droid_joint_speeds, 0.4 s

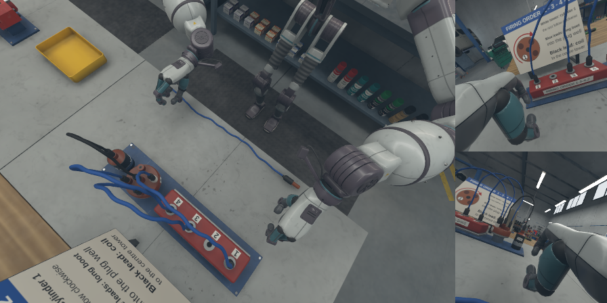R joints 88 53 -89 117 -16 -63 107, 784 -162 61, 66 12 -74, 75 -12 65, 13, tips 24 34 134, 26 82 135, 9 54 93. L joints 89 57 -61 93 51 -61 52, 871 362 123, 14 -14 -98, -97 -21 -11, 15, tips 24 -33 133, 26 -83 135, 9 -54 92. Torso joints 465. Base. Camera 994 231 719, -31 -16 -94, -64 77 8

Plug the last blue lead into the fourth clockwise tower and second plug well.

[0.29, 0.05, -0.15, 0.12, 0.65, -0.27, -0.64, 0.89, 0.000, 0.000, 0.000, 0.000, 0.000, 0.000, 0.000, 0.000, 0.000, 0.02, 0.06, -0.15, 0.32, -0.30, -0.33, -0.02, 0.87, 0.000, 0.000, 0.000, 0.000, 0.000, 0.000, 0.000, 0.000, 0.000, 0.000, 0.000, 0.000, 0.000]
